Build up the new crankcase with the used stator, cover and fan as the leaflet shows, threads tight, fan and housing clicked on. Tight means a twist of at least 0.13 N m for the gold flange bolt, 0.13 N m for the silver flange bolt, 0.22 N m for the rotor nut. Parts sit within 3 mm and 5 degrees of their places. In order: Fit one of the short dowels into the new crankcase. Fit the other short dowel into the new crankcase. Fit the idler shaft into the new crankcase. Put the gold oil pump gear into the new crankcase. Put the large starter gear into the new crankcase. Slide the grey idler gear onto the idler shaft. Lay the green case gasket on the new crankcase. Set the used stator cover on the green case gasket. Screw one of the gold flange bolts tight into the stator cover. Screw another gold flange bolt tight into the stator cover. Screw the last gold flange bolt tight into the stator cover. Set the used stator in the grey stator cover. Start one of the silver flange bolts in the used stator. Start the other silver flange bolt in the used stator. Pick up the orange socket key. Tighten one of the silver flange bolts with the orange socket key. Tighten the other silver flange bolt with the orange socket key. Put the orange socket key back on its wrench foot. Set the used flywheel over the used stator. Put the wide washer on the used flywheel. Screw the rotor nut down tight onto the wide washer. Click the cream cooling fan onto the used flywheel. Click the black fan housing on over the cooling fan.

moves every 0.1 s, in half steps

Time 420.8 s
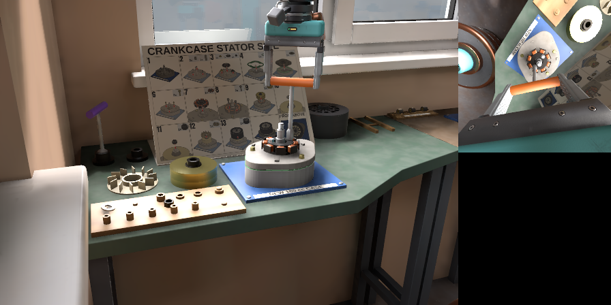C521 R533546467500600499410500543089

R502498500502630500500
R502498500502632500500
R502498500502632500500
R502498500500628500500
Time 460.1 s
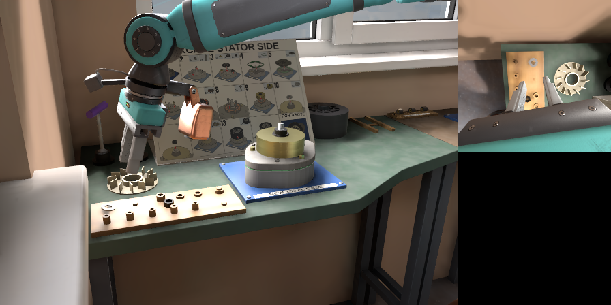C521 R452576427471596499461489591035

R444566479475578508500
R470542491483548507500
hold
R498502500496506501500
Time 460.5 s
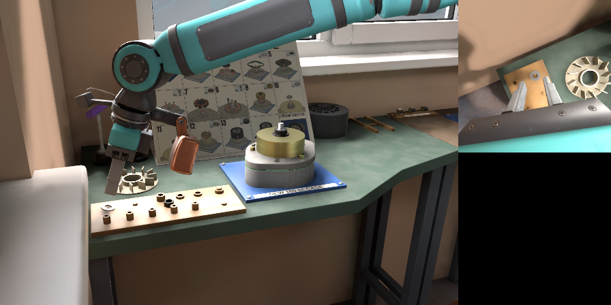C521 R446583425468595498488498599035

hold
R502498500500500500500
hold
hold
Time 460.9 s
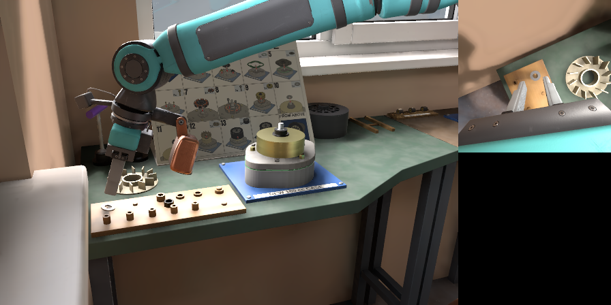C521 R446583425468595498488498599035

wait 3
R500498502
hold
hold
R502496500
hold
hold
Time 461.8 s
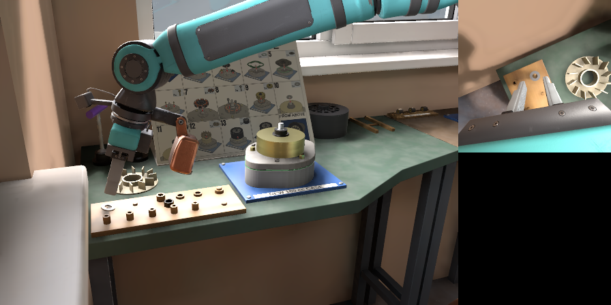C521 R446584425468595498488498599035

R496520501498500498500
R490544502493500497500
R486556500
R488548500
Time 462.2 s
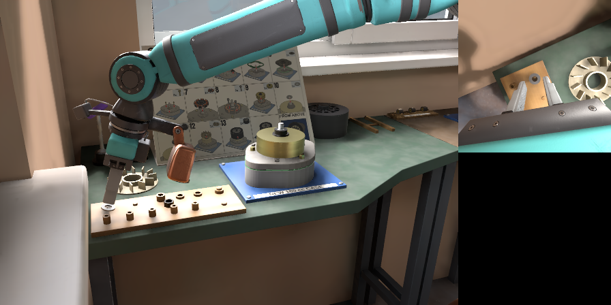C521 R444590425469595496488501599035

R494528499
hold
hold
hold
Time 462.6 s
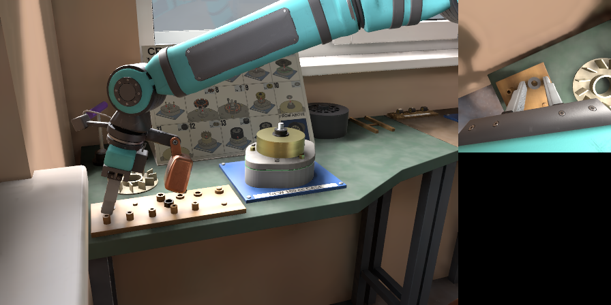C521 R443594425469595495488501599035

R502498500500500500465
hold
hold
hold
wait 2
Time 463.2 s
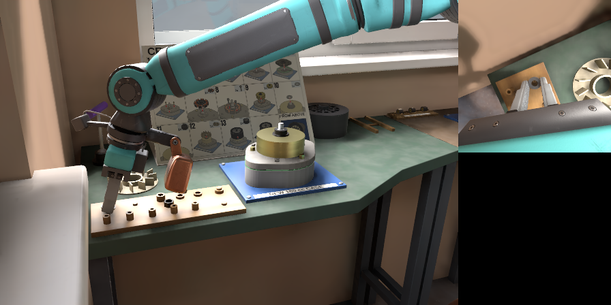C521 R443594425469595495488501599024

R500482500
R504468501
R522452509500500498500
R546444519501500496500
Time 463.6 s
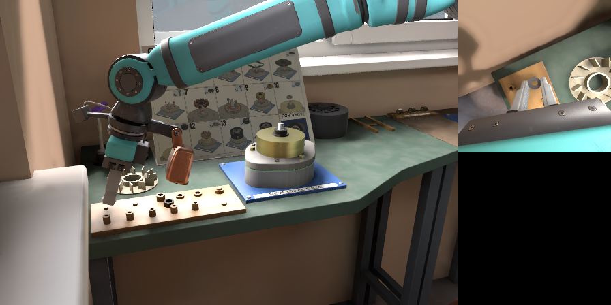C521 R445588426470595495488501599024

R581440538501500494500
R609442551503500491500
R631446562503500491500
R638450565502500489500
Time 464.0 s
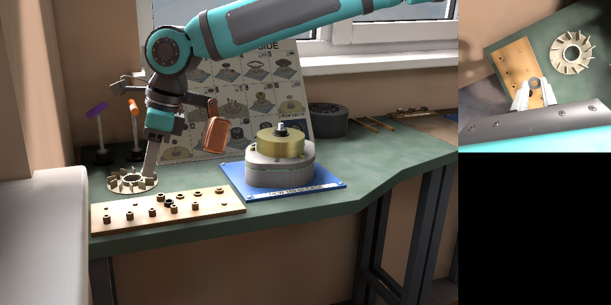C521 R464579435474596496488500599024

R640454567502500489500
R642456566502500489500
R642456566502500489500
R642456566502500489500
